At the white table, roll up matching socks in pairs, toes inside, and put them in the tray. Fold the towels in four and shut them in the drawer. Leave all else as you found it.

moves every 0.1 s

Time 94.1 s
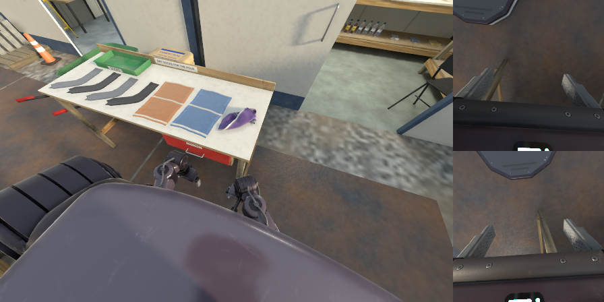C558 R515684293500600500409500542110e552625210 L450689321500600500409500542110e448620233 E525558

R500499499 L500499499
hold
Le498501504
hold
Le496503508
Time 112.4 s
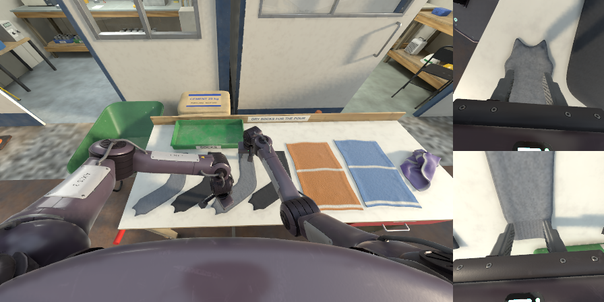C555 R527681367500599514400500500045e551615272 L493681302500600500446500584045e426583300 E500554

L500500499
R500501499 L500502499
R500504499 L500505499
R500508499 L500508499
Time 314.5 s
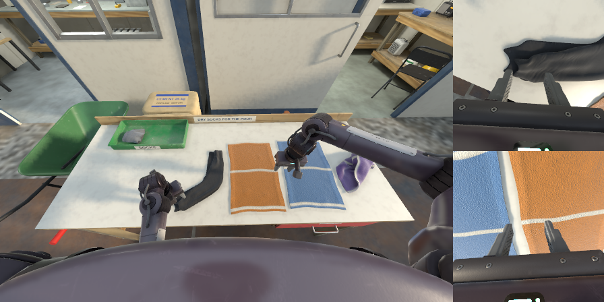C555 R563656332500600509400499505050e614569276 L443674304512599507584486552050e453621211 E500554

hold
hold
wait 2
R498499499
R497499499 L498500498
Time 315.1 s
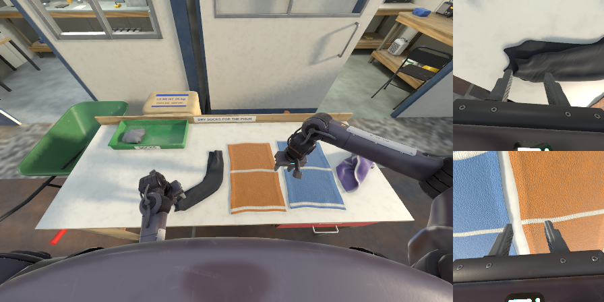C555 R562656332500600509400499504050e613569276 L443674304512599507584486552050e453621211 E500554

hold
L499500499
hold
L500500499500500500496
L499502499
L499505499499501502500
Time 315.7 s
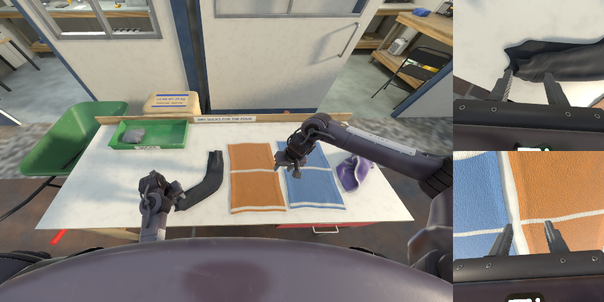C555 R562656332500600509400499504050e613569277 L443675304512599507584486552050e454621211 E500554

L499509499498501504500
L499512500497502505500
L499514500497502504500
L500514500499501503500
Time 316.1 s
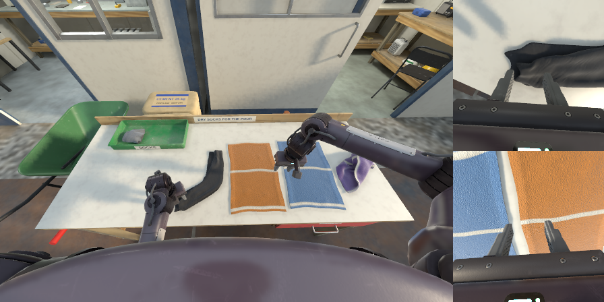C555 R562656332500600509400499504050e613569277 L443680304505600502586494551046e445622212 E500554

L501514500
L501514499
L501512499500500500500
L501509500
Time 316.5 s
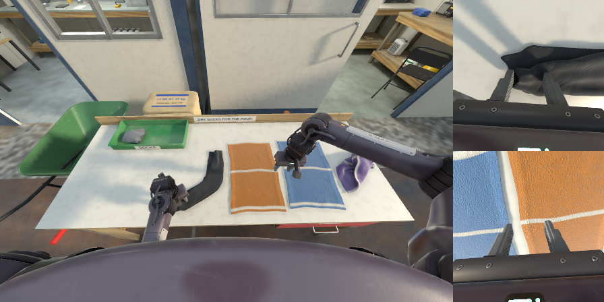C555 R562656332500600509400499504050e613569277 L444686304504600502586496551046e445623213 E500554

L500506500
hold
R499500500
hold
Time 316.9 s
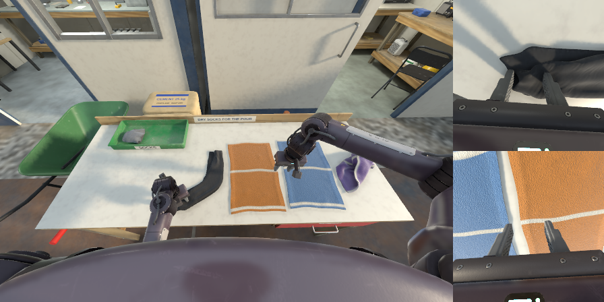C555 R562656332500600509400499505050e613569277 L444687305504600503586496550046e445623213 E500554

L499502499499500500488
L500502499
L500502500500500499500
L500503500
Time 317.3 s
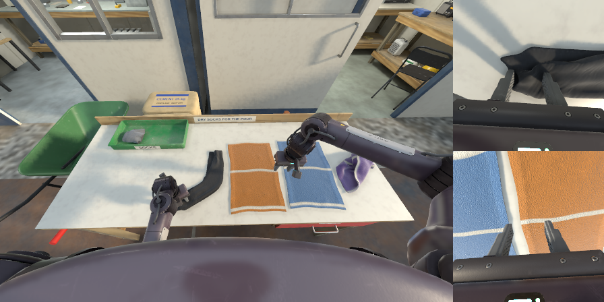C555 R562656333500600509400499504050e613569277 L444687305504600502586495550037e446623214 E500554

L501503499
hold
hold
R499499499
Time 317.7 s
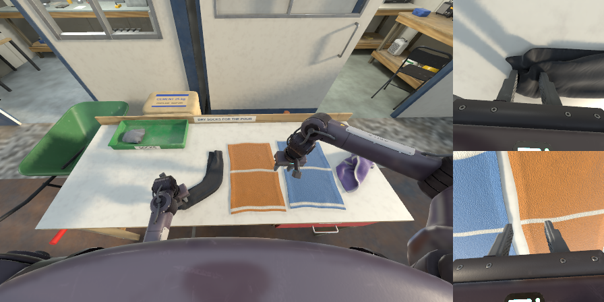C555 R562656333500600509400499504050e613569277 L444687305504600503586495550034e446623214 E500554

L500503499500500499489
L500504499
L501504499500500499500
L502504499500500498500
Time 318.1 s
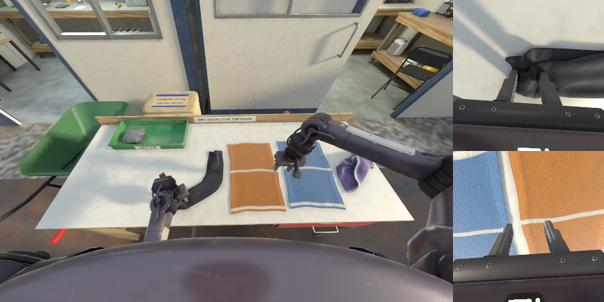C555 R562656333500600509400499504050e613569277 L444687305505600503586494551034e447623214 E500554

L502505499
hold
hold
hold
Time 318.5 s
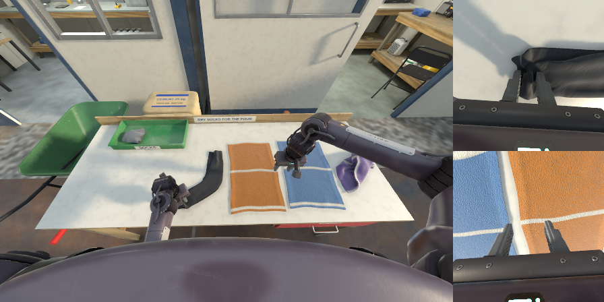C555 R562656333500600509400499505050e613569277 L445687306506600504586493551023e448623214 E500554

hold
hold
hold
L501505497500500498490
hold
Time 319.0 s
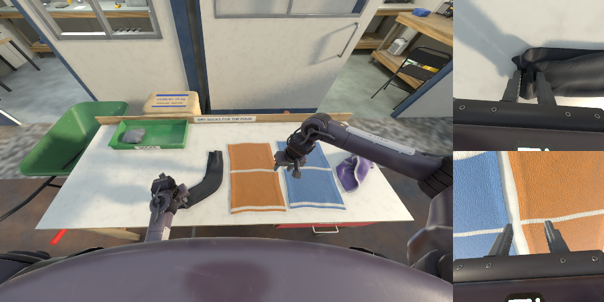C555 R562656333500600509400499504050e613569277 L445687306508600504586491551023e449623214 E500554

L501506497500501498500
L501506497500501498500
L501506497
hold
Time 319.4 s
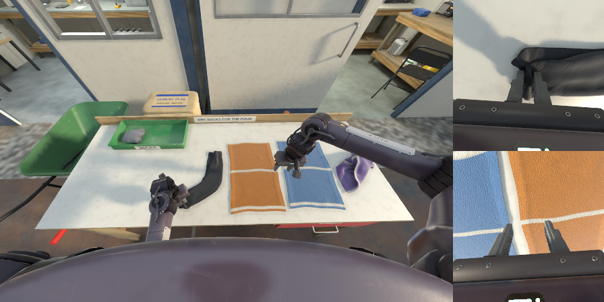C555 R562656333500600509400499505050e613569277 L445687306509599505586490550014e452622214 E500554

hold
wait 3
L500506497499500499493
L500506497499500499493
L500506497499500500493
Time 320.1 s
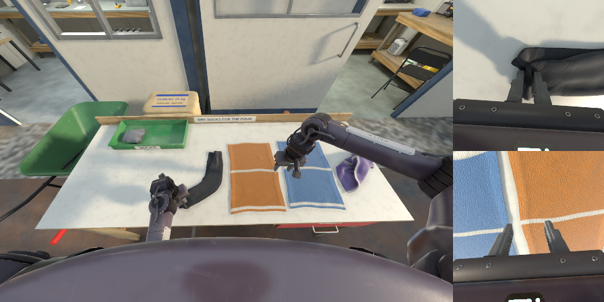C555 R562656333500600509400499504050e613569277 L445687306509599505586489550014e452622214 E500554

hold
hold
hold
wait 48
L500504497498500501500
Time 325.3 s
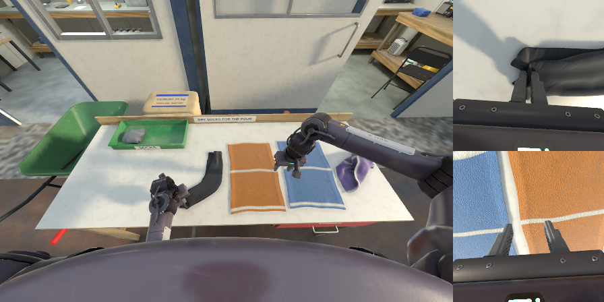C555 R562656333500600509400499504050e613569277 L445687306509599505586489550006e452622214 E500554

L501501498498500502500
L502495499497500503500
L503490500496500505500
L504487502495500507500e467504512
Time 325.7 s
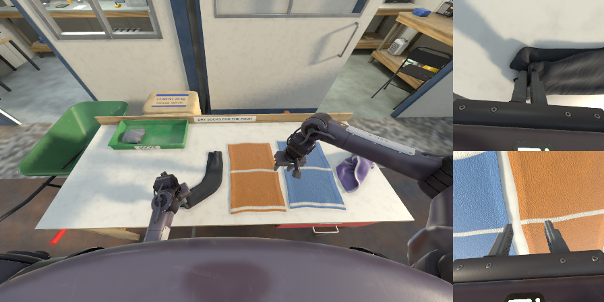C555 R562656332500600509400499504050e613569277 L447685305504600501586496550006e444623214 E500554

L505487502494500509500e467503518
L506488503494500510500e469503525
L506490503494500510500e474502529
L508494504494500510500
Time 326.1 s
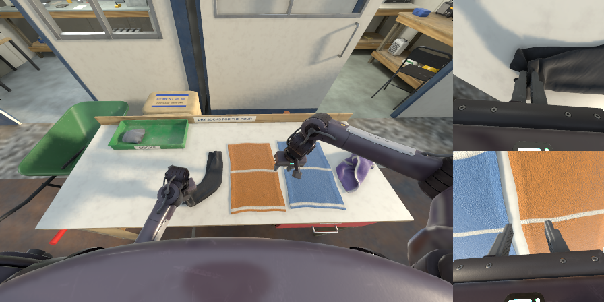C555 R562656332500600509400499504050e613569277 L450680307489599493586513550005e430624224 E500554

L509497504493500511500
L510499505493500511500
L510500505493500511500
L510501505493500511500
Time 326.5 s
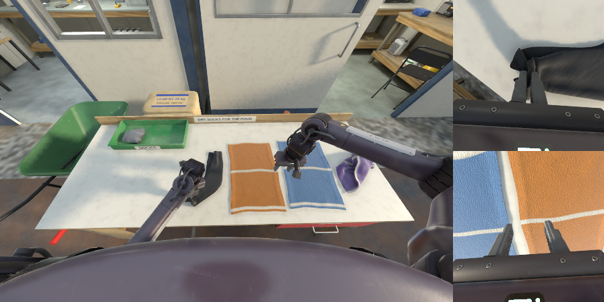C555 R562656332500600509400499504050e613569276 L454679309472594482582533547005e426624239 E500554

L509503505494500510500
L509505505495500509500
L509507504495500508500
L508508504496500507500
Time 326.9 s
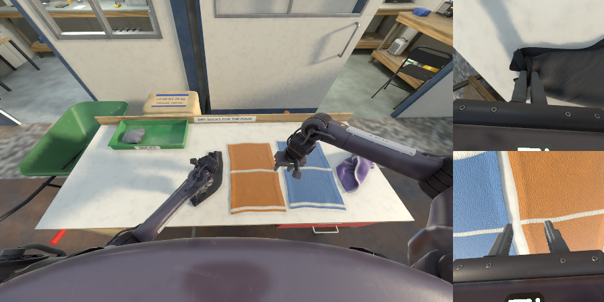C555 R562656332500600509400499504050e613569276 L458682312458587474575549544005e430623251 E500554

L507508504496500506500
L505506503497500505500
L504504501498500503500
hold
